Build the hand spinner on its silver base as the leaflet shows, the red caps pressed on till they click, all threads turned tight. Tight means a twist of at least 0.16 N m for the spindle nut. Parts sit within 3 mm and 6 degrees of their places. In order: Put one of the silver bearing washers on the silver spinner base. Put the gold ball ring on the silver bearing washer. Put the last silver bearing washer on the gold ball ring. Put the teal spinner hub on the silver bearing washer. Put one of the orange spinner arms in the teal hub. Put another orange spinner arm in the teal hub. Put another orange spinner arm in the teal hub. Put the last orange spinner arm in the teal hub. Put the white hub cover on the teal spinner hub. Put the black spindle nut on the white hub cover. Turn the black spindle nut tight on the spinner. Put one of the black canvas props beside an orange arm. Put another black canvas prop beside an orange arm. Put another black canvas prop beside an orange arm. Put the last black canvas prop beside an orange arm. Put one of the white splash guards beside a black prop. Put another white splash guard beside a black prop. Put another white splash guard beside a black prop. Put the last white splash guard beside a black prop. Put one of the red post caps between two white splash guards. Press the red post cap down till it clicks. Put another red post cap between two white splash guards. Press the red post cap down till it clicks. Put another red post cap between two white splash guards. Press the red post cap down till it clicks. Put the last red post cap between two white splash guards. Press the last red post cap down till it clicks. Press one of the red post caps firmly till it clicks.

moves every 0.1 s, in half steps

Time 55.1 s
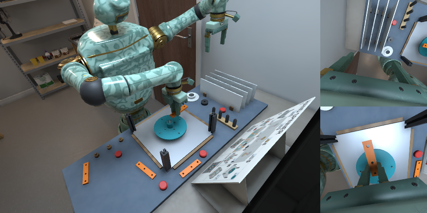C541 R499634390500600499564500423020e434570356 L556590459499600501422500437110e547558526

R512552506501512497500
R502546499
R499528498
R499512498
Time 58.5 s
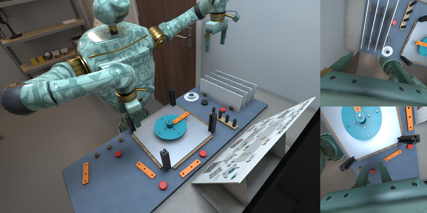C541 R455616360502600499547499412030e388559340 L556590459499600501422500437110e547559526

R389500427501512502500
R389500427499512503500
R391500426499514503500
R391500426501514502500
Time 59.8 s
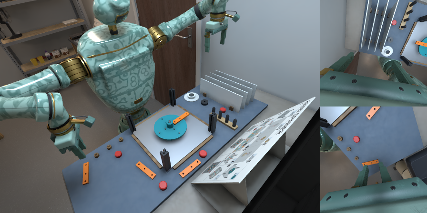C541 R413616331500600499532499405030e343568351 L555590459499600501422500437110e547558526

R500498500 Le496490502
hold
Re500506500 L498498501e493490503
Le493492503
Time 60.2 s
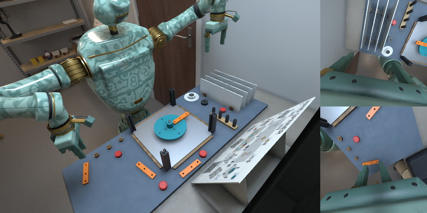C541 R413616331500600499532499405030e344568351 L555590459499600501422500437110e546557527

hold
hold
hold
hold
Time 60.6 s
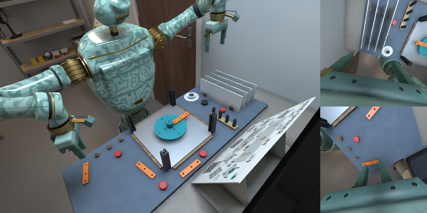C541 R413616331500600499532499405030e344569351 L555590459499600501422500437110e546556527

hold
R510502502500508500505
R527506505500518500500
R561528506500538500500
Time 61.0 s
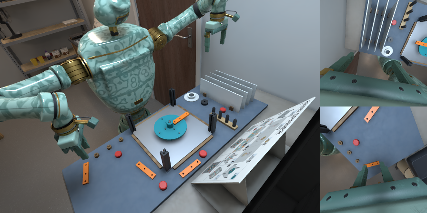C541 R417617331500600499523499403035e346568350 L555590459499600501422500437110e546556527

R594554506499558498500
R615578509499572498500
R622590510499578498500
R623596511499578498500
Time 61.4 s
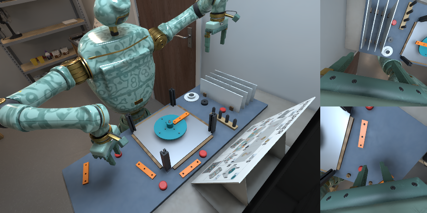C541 R441634333500600500471500404035e366571341 L555590459499600501422500437110e546556527

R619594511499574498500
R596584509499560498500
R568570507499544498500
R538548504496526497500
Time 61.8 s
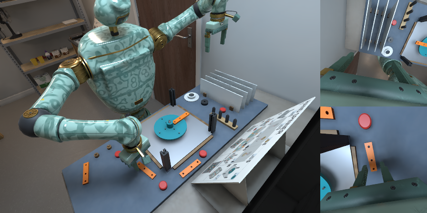C541 R459651335500600500437500423035e387581338 L556590459499600501422500437110e546556527

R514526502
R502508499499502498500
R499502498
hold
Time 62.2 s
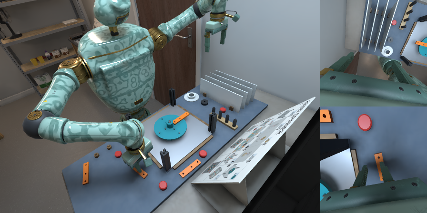C541 R460653335500600499435500424035e389584338 L555590459499600501422500437110e546556527

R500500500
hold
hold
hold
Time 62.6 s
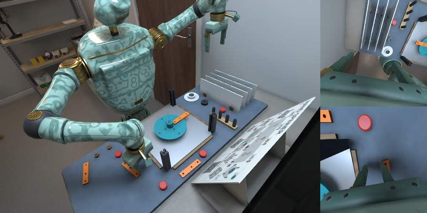C541 R460653335501600499435500424035e389584338 L555590459499600501422500437110e546556527

hold
hold
R490498503
R477496502
R452496506500496500500
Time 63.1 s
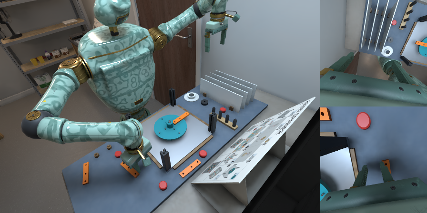C541 R458653335501600499435500424035e387584338 L556590459499600501422500437110e546556527

R435498507
R436498506500496500500
R449498505
R473498504500498500500
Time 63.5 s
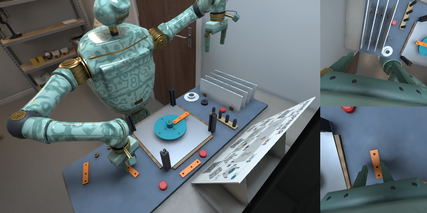C541 R446653336501600499437500422035e374583339 L555590459499600501422500437110e546556527

R490500503
hold
R498502501
hold
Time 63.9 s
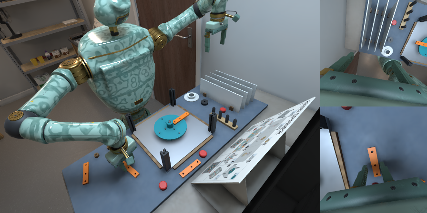C541 R444653336501600499438500422035e373583339 L555590459499600501422500437110e546556527

hold
hold
R496510502
R492522502500502500500
R488526503500504500500
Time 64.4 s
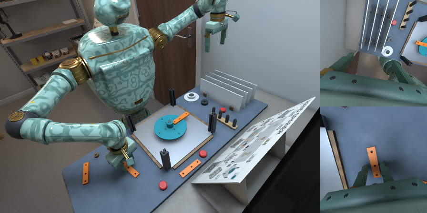C541 R444655336501600499437500422035e373584339 L555590459499600501422500437110e546556527

R490520503500504500500
R495510503
hold
R498500501
hold
